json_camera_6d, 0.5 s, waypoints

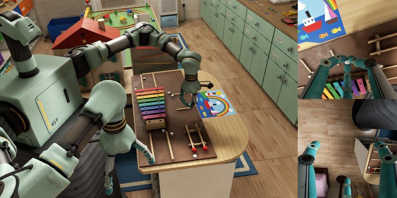R -74 187 713, 7 81 59, 35 -57 74, 142, tips 0 -82 147, 71 41 147, -71 41 147. L 206 26 1254, 8 80 59, 30 55 -78, 8, tips 0 11 146, 10 -5 146, -12 -7 146. Base. Camera 863, -7 -81 -59
{"right": {"position": [-0.074, 0.187, 0.713], "rotation": [-0.933, -0.156, 0.326, 0.354, -0.572, 0.740], "gripper": 0.142, "thumb": [0.000, -0.082, 0.147], "index": [0.071, 0.041, 0.147], "middle": [-0.071, 0.041, 0.147]}, "left": {"position": [0.206, 0.026, 1.254], "rotation": [0.950, -0.240, 0.200, 0.302, 0.546, -0.782], "gripper": 0.008, "thumb": [0.000, 0.011, 0.146], "index": [0.010, -0.005, 0.146], "middle": [-0.012, -0.007, 0.146]}, "base": [0.000, 0.000, 0.000]}

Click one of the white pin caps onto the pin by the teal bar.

{"right": {"position": [-0.074, 0.187, 0.713], "rotation": [-0.932, -0.155, 0.326, 0.354, -0.572, 0.740], "gripper": 0.142, "thumb": [0.000, -0.082, 0.147], "index": [0.071, 0.041, 0.147], "middle": [-0.071, 0.041, 0.147]}, "left": {"position": [0.077, -0.013, 1.307], "rotation": [0.953, -0.232, 0.195, 0.293, 0.544, -0.786], "gripper": 0.000, "thumb": [0.000, -0.002, 0.139], "index": [-0.007, 0.002, 0.135], "middle": [0.005, 0.003, 0.135]}, "base": [0.000, 0.000, -0.001]}
